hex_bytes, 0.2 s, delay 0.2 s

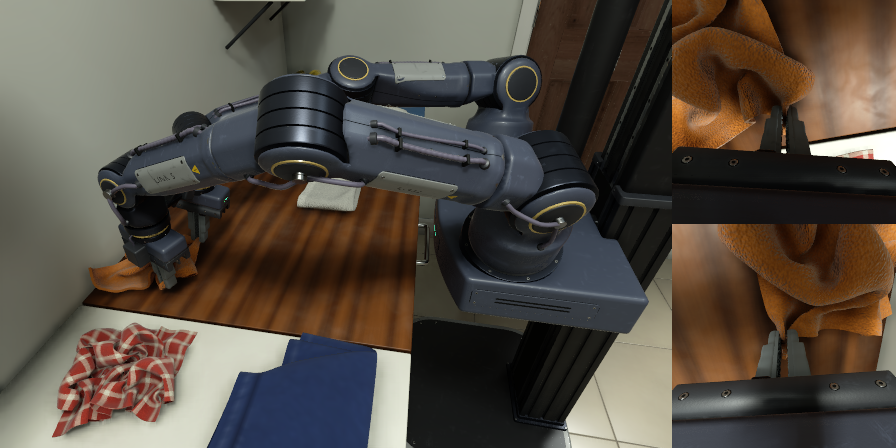R -297 520 657, -20 98 0, -96 -19 20, 7. L -321 519 528, -8 99 7, 84 10 -53, 4. Base. Camera 1349, -2 61 80, 100 3 0

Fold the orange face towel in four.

7A17A96C67E17D9807FA98318506D08637D56FEF86800800800
